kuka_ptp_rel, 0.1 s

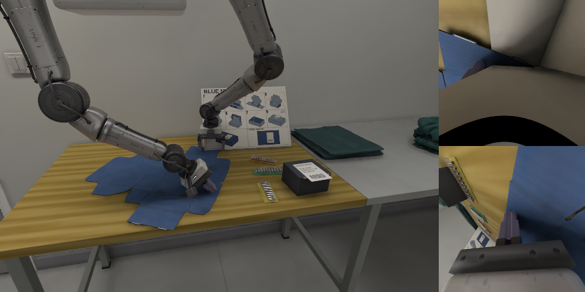R joints 7 -4 -98 56 7 -16 -88, 63 205 15, -3 69 -73, 4 -73 -69, 0. L joints -23 36 -103 78 -39 -55 -61, -250 247 28, 2 1 -100, 15 99 2, 94. Torso joints 647. Base. Camera 771 117 480, -91 15 -40, 16 99 -1

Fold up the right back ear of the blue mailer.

R: GRIP(1.5)
L: PTP_REL {A1 0.03, A2 0.01, A3 -0.08, A4 0.00, A5 0.03, A6 0.02, A7 -0.21}
